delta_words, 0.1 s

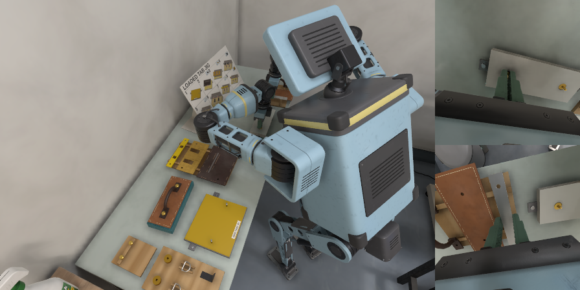R 265 817 1094, 0 100 0, -34 0 -94, 21. L 173 839 881, -1 100 0, 36 1 93, 4. Base. Camera 877, -3 74 67, 100 4 0

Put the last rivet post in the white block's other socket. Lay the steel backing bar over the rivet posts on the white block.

R right 0 close 20 L left 2 down 1 close 4 B500500500
